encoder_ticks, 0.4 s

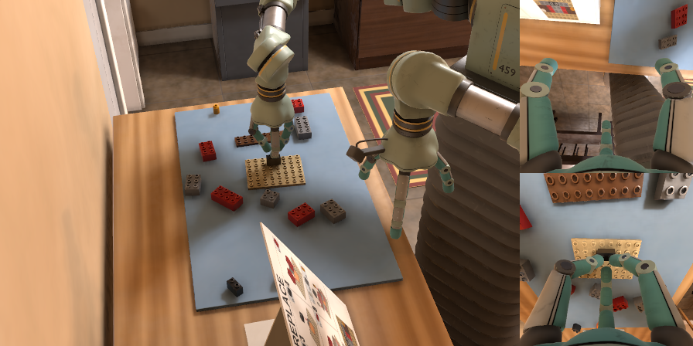R joints 74 74 -85 115 -129 99 78, 398 -403 63, 0 -1 -100, -39 92 -1, 11, tips 0 -13 146, 12 7 146, -11 6 146. L joints 100 12 -85 90 -121 120 -52, 482 -2 245, 0 0 -100, 0 -100 0, 142, tips 0 82 147, 71 -41 147, -71 -41 147. Torso joints 392. Base. Camera 1209 457 1066, -49 -55 -67, -72 69 -4
2894,2886,1076,3354,576,3176,2940,11,0,-13,146,12,7,146,-11,6,146,3186,2188,1086,3077,669,3417,1460,142,0,82,147,71,-41,147,-71,-41,147,392,0,0,2048

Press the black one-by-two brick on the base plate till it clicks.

2892,2886,1075,3354,575,3174,2942,0,0,-7,144,5,2,142,-4,2,142,3186,2188,1086,3077,669,3417,1460,142,0,82,147,71,-41,147,-71,-41,147,392,0,0,2048
